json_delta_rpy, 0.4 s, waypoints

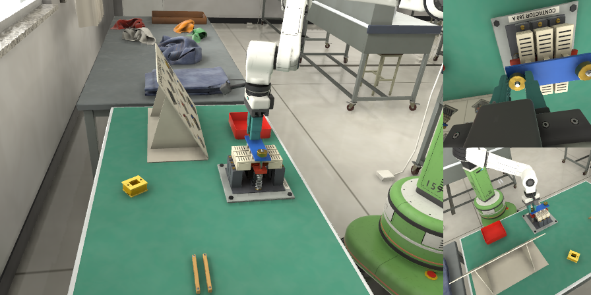R 816 -158 136, 0 0 -100, 35 93 0, 27. Base. Camera 1409 638 639, -46 -74 -49, -86 50 4

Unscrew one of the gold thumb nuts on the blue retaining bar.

{"arm": {"position": {"x": 0.1, "y": -0.1, "z": 0.6}, "rotation": {"roll": 0.0, "pitch": 0.0, "yaw": 40.2}, "grip": 0.44}}
